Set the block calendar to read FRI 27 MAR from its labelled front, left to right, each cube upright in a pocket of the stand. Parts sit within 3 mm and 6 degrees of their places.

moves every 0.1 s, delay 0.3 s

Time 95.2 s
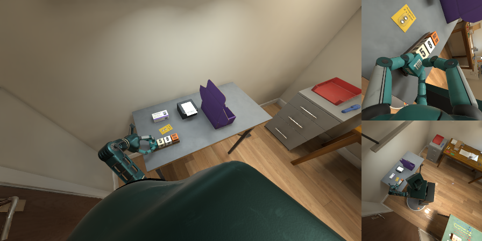C554 R461657330574559532561461431029t500471652i508505645m474515652e474642259 E456554

R500504500
R500506500
R500508501
R500507501m519488491
R500505500
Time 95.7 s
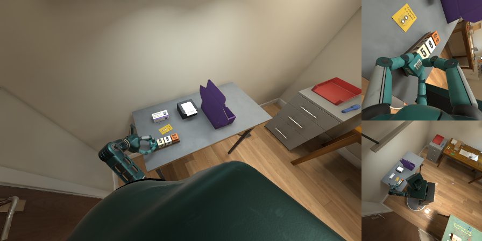C554 R461659330574559532561461431029t500471652i508505645m474515652e475643259 E456554

R500503500m519488491
Rm519488491
Rm519488491
Rm519488491
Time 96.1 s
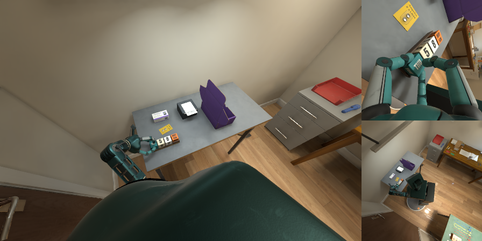C554 R461661330574559532561460431029t500471652i508505645m474515652e475643258 E456554

Rm519488491
Rm519488491
Rt500513495m514491494
R500501500t500504498m505497498
Rt500499500m499500500
Rt500499500i501501500
Rt500498500i502501500m499501500
Rt500498500i503502501m498501500
Rt500495500i509505503m495503500
Rt500491500i518510506m491505500
Rt500494500i519511506m494504500
